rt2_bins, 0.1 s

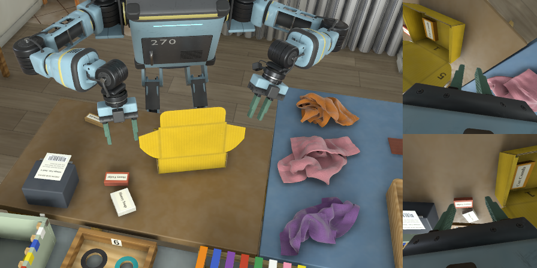R 560 -204 111, 24 4 -97, -10 99 2, 69. L 524 214 137, 32 -38 -87, -4 91 -41, 26. Camera 1501 -100 1033, -71 10 -70, 12 99 2

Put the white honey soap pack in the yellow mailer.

0 144 123 126 128 128 135 96 128 128 128 128 128 128 195
